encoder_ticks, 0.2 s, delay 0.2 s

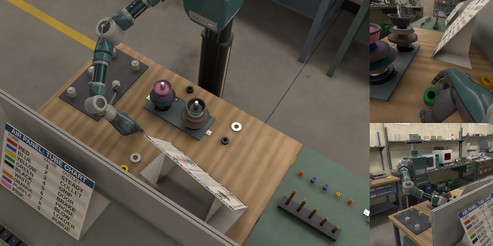R joints 60 25 -77 54 115 -74 -55, 528 -43 869, -47 8 -88, 17 98 -1, 46, tips 15 4 123, 15 87 123, 6 44 75, -10 40 66, -22 39 60. Torso joints 786. Base. Camera 1266 632 2506, -45 -26 -85, -55 83 4
2731,2335,1168,2665,3356,1206,1424,46,15,4,123,15,87,123,6,44,75,-10,40,66,-22,39,60,786,0,0,2048

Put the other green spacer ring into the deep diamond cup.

2723,2327,1170,2648,3354,1208,1411,32,16,13,109,16,79,109,5,43,74,-9,40,66,-21,39,60,786,0,0,2048
